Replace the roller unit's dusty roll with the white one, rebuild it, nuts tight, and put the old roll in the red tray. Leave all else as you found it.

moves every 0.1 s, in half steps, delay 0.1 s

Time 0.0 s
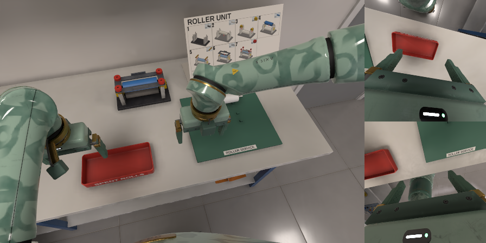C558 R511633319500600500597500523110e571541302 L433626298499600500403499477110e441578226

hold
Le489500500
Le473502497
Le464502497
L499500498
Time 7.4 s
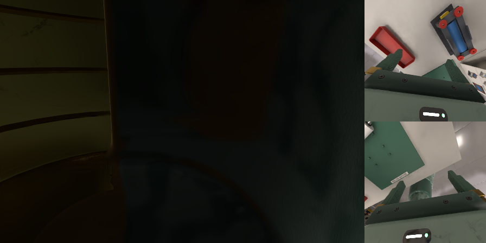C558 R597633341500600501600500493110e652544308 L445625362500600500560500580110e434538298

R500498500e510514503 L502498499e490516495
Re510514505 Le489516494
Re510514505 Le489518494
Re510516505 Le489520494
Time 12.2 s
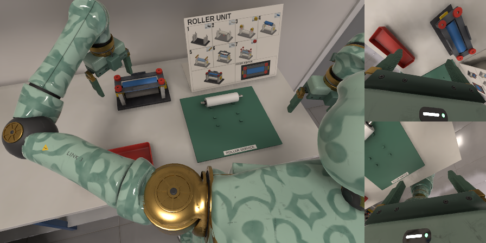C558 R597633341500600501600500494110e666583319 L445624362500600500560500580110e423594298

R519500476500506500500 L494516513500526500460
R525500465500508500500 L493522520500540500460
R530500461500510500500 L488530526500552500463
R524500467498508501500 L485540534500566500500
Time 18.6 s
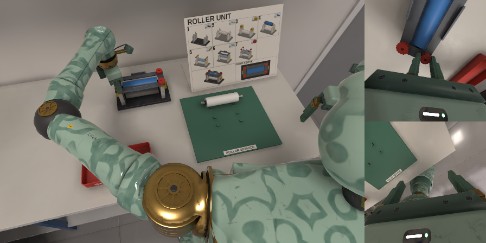C558 R604633332500600500599500485110e674585311 L435655383500600500549500413024e429599310

hold
L500496500500548500511
L500496500500596500500
L500496500500614500500
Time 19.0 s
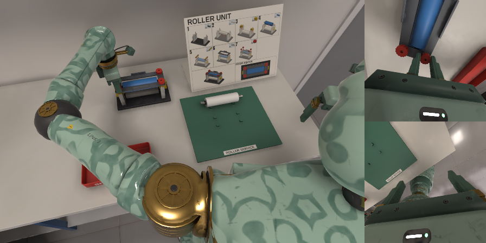C558 R604633332500600500599500485110e674585311 L435655383500600500527500404035e429599310

L501500497500614500500
L501500497500614500500
L499500498500616500500e500502500
L500500500499614498500
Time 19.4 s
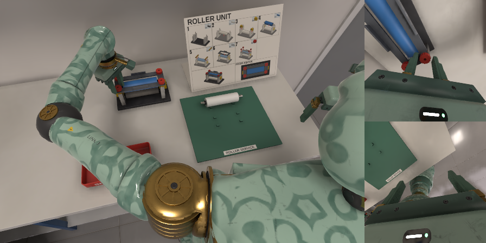C558 R604633332500600500599500485110e674585311 L435655382500600501444500417035e429601310

L502498499499614498500
L502500499500614500500
L500500500500612500500
L499500498500614500500
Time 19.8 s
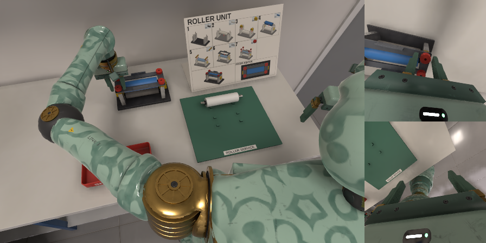C558 R604633332500600500599500485110e674585311 L436655383500600500401500488035e430602310

L502498499500614500500
L502500499500614500500
L500500500500614500500
L499500498500614500500
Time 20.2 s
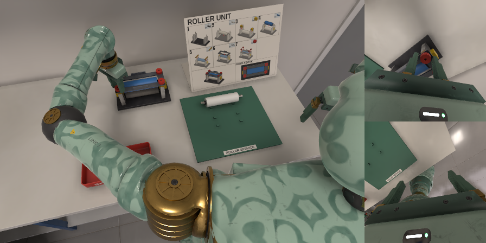C558 R604633332500600500599500485110e674585311 L436655383500600500426500567035e430605311

L499498498499616498500
L500498500499614498500
L502498499502614499500
L502498499502614499500e499504498
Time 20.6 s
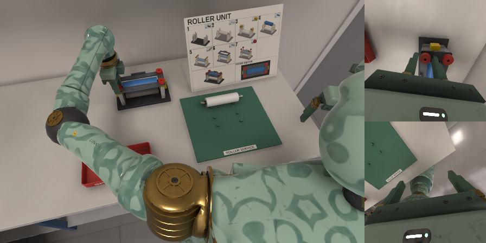C558 R604633332500600500599500485110e674585311 L435655383501600499503501600035e431607311

L499500498500614500500
L499500498500614500500
L500500500502614499500
L500498500502616499500
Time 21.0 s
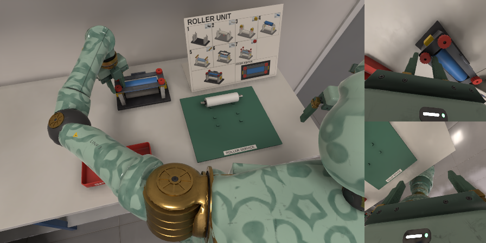C558 R604633332500600500599500485110e674585311 L435655382500600500578500562035e431609311

L500498500500604500500
L499500498500566500500
hold
hold
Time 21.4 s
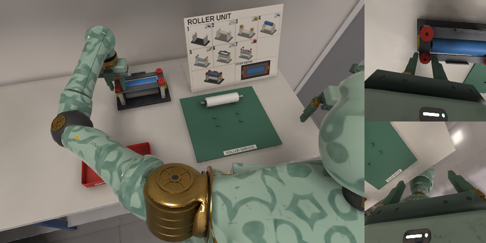C558 R604633332500600500599500485110e674585311 L435655382500600500600500505035e432611311

L500498500500500500500
hold
hold
L501498497500452500465
L501498497500404500500
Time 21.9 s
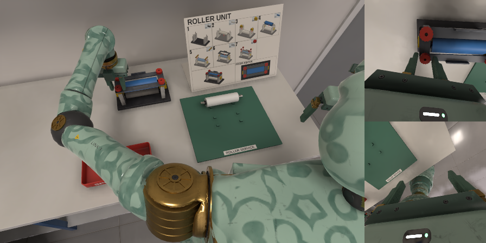C558 R604633332500600500599500485110e674585311 L435655383500600500600500505035e432611311

L502498499500386500500
L502498499500386500500
L502498499500386500500
L502498499498384501500
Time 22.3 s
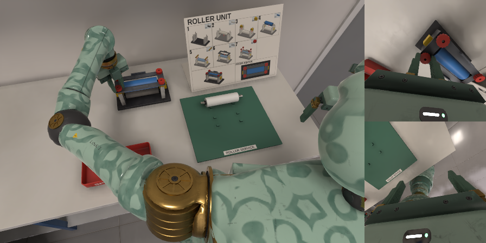C558 R604633332500600500599500485110e674585311 L435655382500600500568500574025e431609311

L502498499498386501500
L500498500500386500500
L500498500500388500500
L500498500498384501500
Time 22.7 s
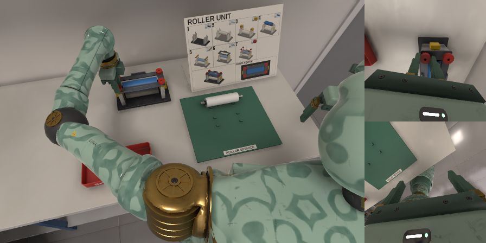C558 R604633332500600500599500485110e674585311 L435655382501600500488500599025e430607311

L500498500498386501500
L500498500500386500500
L500498500501386502500
L500498500501384502500
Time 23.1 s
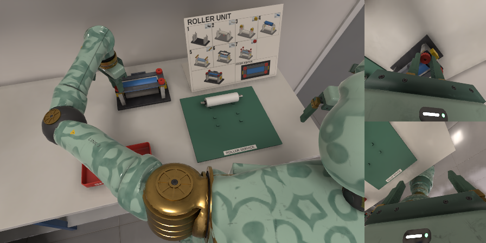C558 R604633332500600500599500485110e674585311 L435655383501600500417500556025e430605310

L500498500500386500500
L500498500500386500500e497484499
L499498498500386500500
L499498498500384500500
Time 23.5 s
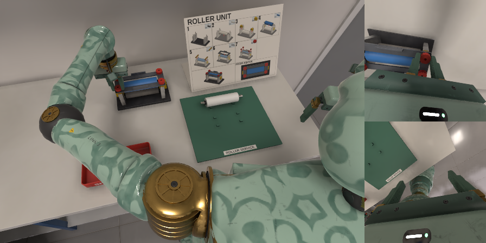C558 R604633332500600500599500485110e674585311 L435655383500600500404500474025e430602310

L499498498500388500500
L500498500501386502500
L500498500499384503500
L499498498500386500500
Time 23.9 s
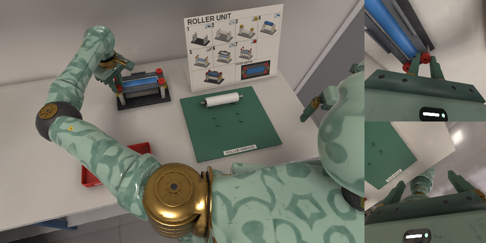C558 R604633332500600500599500485110e674585311 L435655383500600501458500409025e429600310

L501498497500386500500
L502498499500392500500
L500498500501434502500
hold
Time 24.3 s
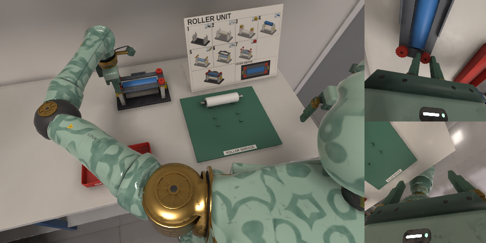C558 R604633332500600500599500485110e674585311 L435655382500600500539500408024e429599310

hold
L500498500500500500500
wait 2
L500498500500548500511
L502498499500596500500
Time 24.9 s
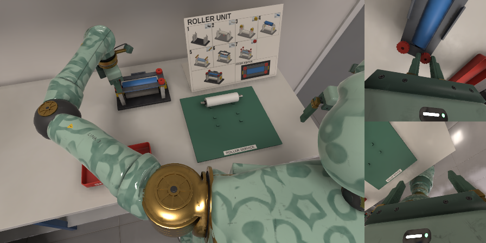C558 R604633332500600500599500485110e674585311 L435655382500600500549500413024e429599311

L501498497500614500500
L499500498499612498500
L499500498499614498500
L500500500500616500500e501500502
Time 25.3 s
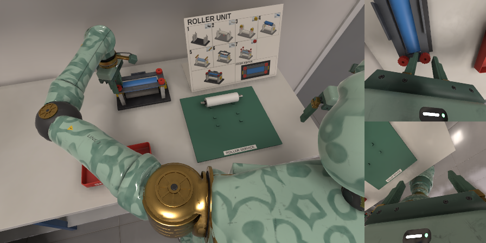C558 R604633332500600500599500485110e674585311 L435654382500600500473500404035e429601310

L500500500500616500500
L501498497500614500500
L501500497499616498500
L500498500499614498500
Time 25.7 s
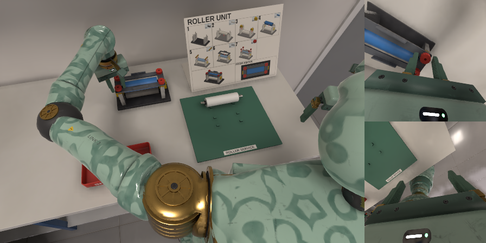C558 R604633332500600500599500485110e674585311 L436654382500600500409500458035e429602310

L500500500500614500500
L500500500502614499500
L501498497500614500500
L499498498500614500500
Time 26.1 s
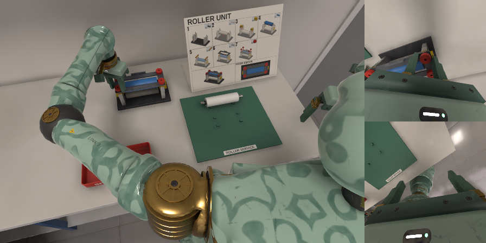C558 R604633332500600500599500485110e674585311 L435654383500600500409500541035e430604310

L500500500500614500500
L502500499500614500500
L502498499500614500500
L499498498500614500500
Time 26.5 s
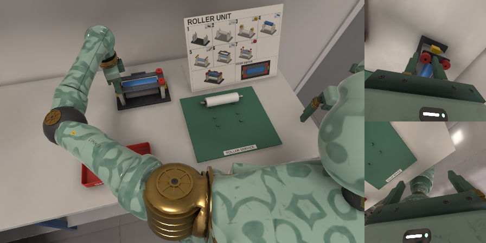C558 R604633332500600500599500485110e674585311 L436654382500600500472500596035e430606311

L499500498499616498500
L500500500499616498500
L500500500502612499500
L502498499502614499500
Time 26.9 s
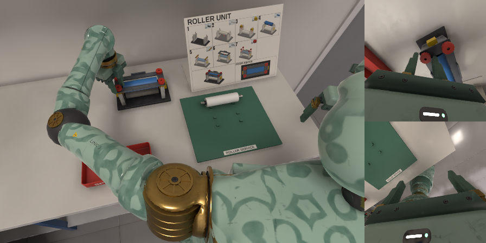C558 R604633332500600500599500485110e674585311 L435654382500600499555501583035e431609311

L499498498500614500500e502504499
L500500500500606500500
L500500500500566500500
hold
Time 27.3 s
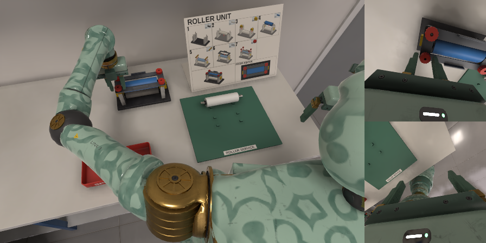C558 R604633332500600500599500485110e674585311 L435654382500600500599500514035e432610311

hold
hold
L499498498500452500465
L499498498500404500500
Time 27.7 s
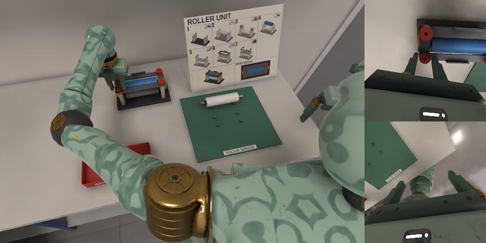C558 R604633332500600500599500485110e674585311 L435654382500600499600501505035e432610311

L502498499500386500500
L502498499500386500500
L502498499500386500500
L502498499501384502500
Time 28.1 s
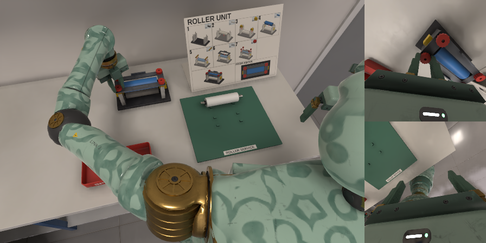C558 R604633332500600500599500485110e674585311 L435654382500600499568500573026e431608311

L499498498501386502500
L499498498500386500500
L499498498500386500500
L499498498500386500500
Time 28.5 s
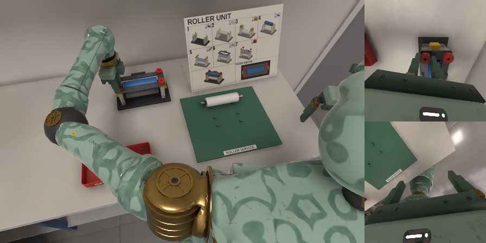C558 R604633332500600500599500485110e674585311 L435654382500600500489500599026e430606311

L501498497498386501500
L501498497498386501500
L501498497500384500500
L501498497500386500500
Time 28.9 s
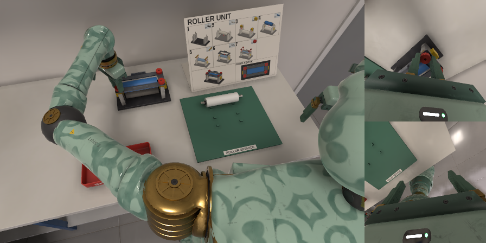C558 R604633332500600500599500485110e674585311 L435654383500600500417500556026e430604310

L499498498498386501500
L501498497498386501500
L501498497501386502500
L501498497501386502500
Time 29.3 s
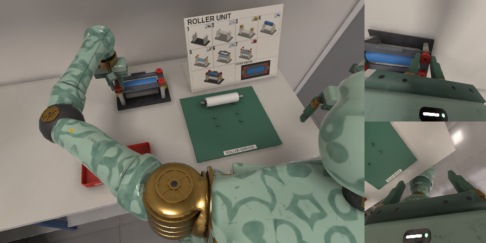C558 R604633332500600500599500485110e674585311 L435654383500600500403500474026e430603310

L501498497498386501500
L501498497498386501500e500484500
L501498497500386500500
L499498498500386500500
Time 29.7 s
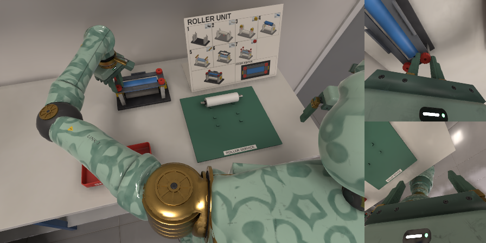C558 R604633332500600500599500485110e674585311 L435654383500600501467500405026e429600310

L499498498498388501500
L499498498498394501500
L499498498501432502500
hold
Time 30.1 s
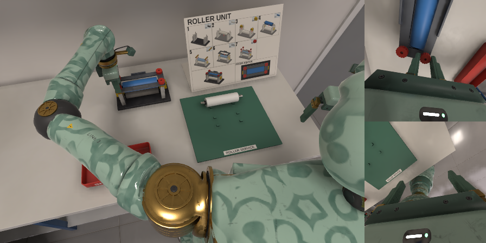C558 R604633332500600500599500485110e674585311 L435654382500600500538500408026e429599310

hold
L499498498500500500500
hold
L499498498500508500510
L502498499500548500509
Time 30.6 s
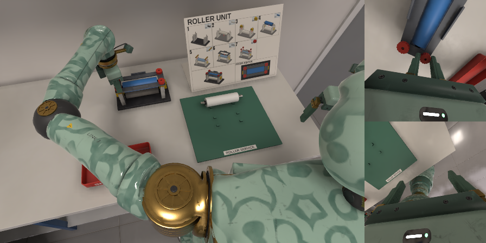C558 R604633332500600500599500485110e674585311 L435654382500600500548500412026e429598310

L502498499500590500500
L502498499500610500500
L500500500500614500500
L500500500500614500500
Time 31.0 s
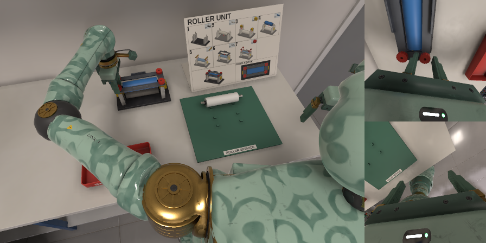C558 R604633332500600500599500485110e674585311 L436654382500600500493500400035e429600310

L499498498500614500500
L501498497499614498500
L502500499499614498500
L500500500500614500500
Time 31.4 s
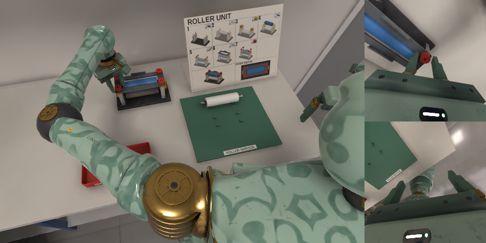C558 R604633332500600500599500485110e674585311 L436654382500600501419501441035e429602310

L500500500500616500500e501502502
L500498500500616500500
L500498500500614500500
L501500497500614500500
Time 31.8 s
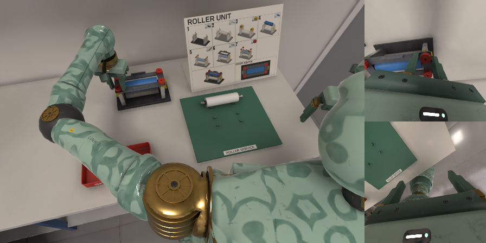C558 R604633332500600500599500485110e674585311 L436654383500600500403500523035e430603310

L501500497500616500500
L500498500500612500500
L500500500499614498500
L500500500499614498500
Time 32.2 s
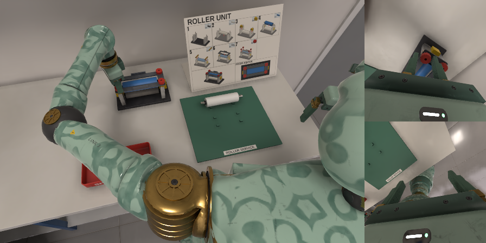C558 R604633332500600500599500485110e674585311 L436654382500600500454500589035e430605311

L499500498502614499500
L499498498502612499500
L501498497500614500500
L502498499500616500500
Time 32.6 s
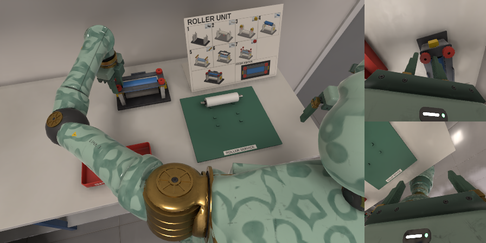C558 R604633332500600500599500485110e674585311 L435654382500600500537500593035e431608311

L500498500502616499500
L500500500502614499500
L500500500500604500500
L500500500500564500500
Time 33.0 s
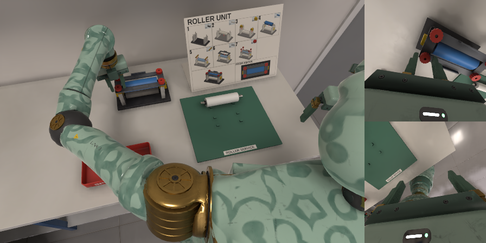C558 R604633332500600500599500485110e674585311 L436654382500600500595500531035e432610311

L500498500500524500500
hold
hold
L501500497500450500465
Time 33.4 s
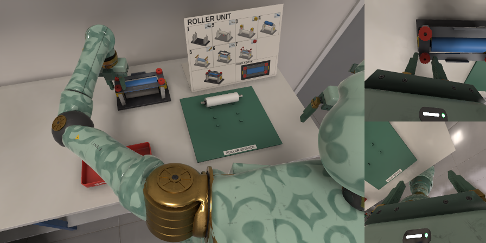C558 R604633332500600500599500485110e674585311 L435654383500600500600500502035e432611311

L501500497500400500500
L500498500500384500500
L502498499500384500500
L502498499500382500500
